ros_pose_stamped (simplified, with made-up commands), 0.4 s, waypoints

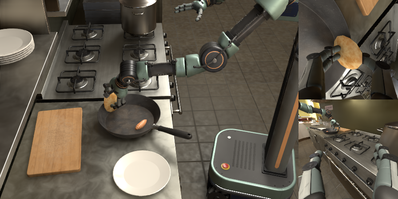R 486 -351 154, 46 88 -13, 89 -45 10, 126, tips 0 -75 146, 12 74 147, -12 74 147. L 680 368 58, 48 -25 -84, 74 -40 54, 37, tips 0 27 144, 12 -26 146, -12 -28 146. Camera 193 1445 974, 22 -75 -62, -96 -27 -1
right_pose: {position: {x: 0.4858, y: -0.3508, z: 0.1544}, orientation: {x: -0.622, y: -0.421, z: -0.581, w: 0.315}}
right_gripper: {position: 0.1261}
right_thumb: {thumb_x: 0.0000, thumb_y: -0.0749, thumb_z: 0.1456}
right_index: {index_x: 0.0115, index_y: 0.0736, index_z: 0.1467}
right_middle: {middle_x: -0.0115, middle_y: 0.0736, middle_z: 0.1467}
left_pose: {position: {x: 0.6795, y: 0.3675, z: 0.0580}, orientation: {x: 0.823, y: 0.494, z: 0.145, w: 0.241}}
left_gripper: {position: 0.0367}
left_thumb: {thumb_x: 0.0000, thumb_y: 0.0269, thumb_z: 0.1445}
left_index: {index_x: 0.0115, index_y: -0.0261, index_z: 0.1458}
left_middle: {middle_x: -0.0115, middle_y: -0.0276, middle_z: 0.1463}

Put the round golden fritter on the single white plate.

right_pose: {position: {x: 0.4857, y: -0.3507, z: 0.1543}, orientation: {x: -0.621, y: -0.421, z: -0.581, w: 0.314}}
left_pose: {position: {x: 0.6723, y: 0.3704, z: 0.0600}, orientation: {x: 0.816, y: 0.490, z: 0.157, w: 0.261}}
left_gripper: {position: 0.0205}
left_thumb: {thumb_x: 0.0000, thumb_y: 0.0180, thumb_z: 0.1429}
left_index: {index_x: 0.0115, index_y: -0.0187, index_z: 0.1448}
left_middle: {middle_x: -0.0115, middle_y: -0.0187, middle_z: 0.1448}
